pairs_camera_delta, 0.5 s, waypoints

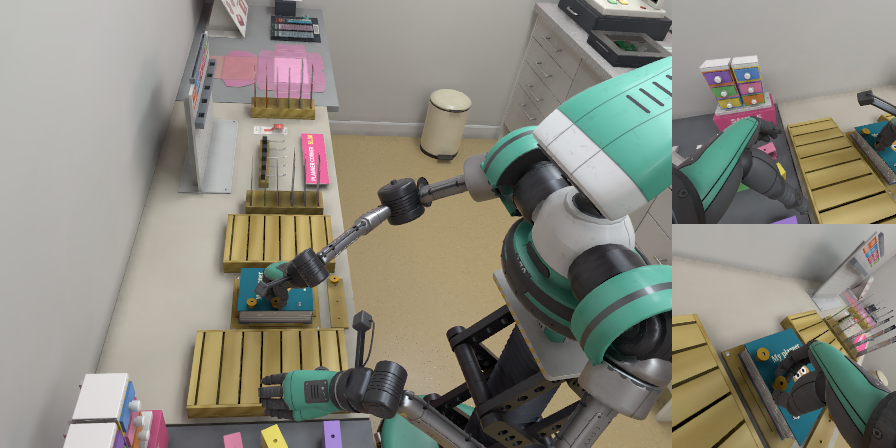R -140 179 1247, -9 76 65, -56 -58 59, 16, tips 14 31 124, 24 62 125, 6 62 125, -10 42 56, -22 42 51. L -65 278 940, -17 26 95, 98 -4 18, 96, tips 15 12 123, 21 -106 124, 4 -106 125, -13 -107 122, -28 -104 102. Base. Camera 1001, 9 -75 -65

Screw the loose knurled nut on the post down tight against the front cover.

R: position x=+0 y=+0 z=+0 rotation rx=+2.6 ry=-17.1 rz=-15.2 grip=+14 thumb thumb_x=+1 thumb_y=-7 thumb_z=+0 index index_x=+0 index_y=+8 index_z=+0 middle middle_x=+0 middle_y=+9 middle_z=+0 ring ring_x=+0 ring_y=-1 ring_z=+3 little little_x=+0 little_y=-1 little_z=+1 | L: position x=+0 y=+0 z=+0 rotation rx=+0.1 ry=+0.0 rz=+0.0 | base forward=+0 left=+0 turn_left=+0.0
